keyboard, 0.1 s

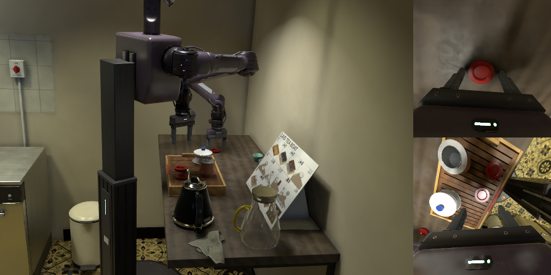R -84 593 1759, 0 100 0, -79 0 -61, 74. L 95 773 2164, 0 100 0, 95 0 30, 80. Base. Camera 1640, 2 31 95, 100 -6 0

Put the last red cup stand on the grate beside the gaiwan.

L> x29
